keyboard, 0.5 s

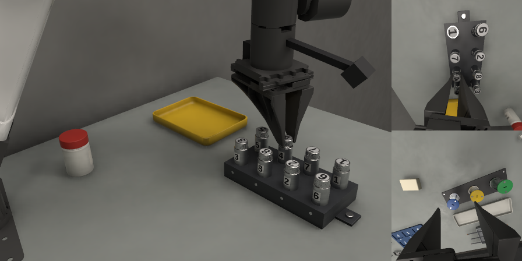R 312 201 54, -3 100 -6, -53 4 85, 75. L 113 264 471, -1 100 1, -89 0 -45, 17. Camera 328, -2 47 88, 100 4 0

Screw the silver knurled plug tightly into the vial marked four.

L> i1 e17 l1 x2
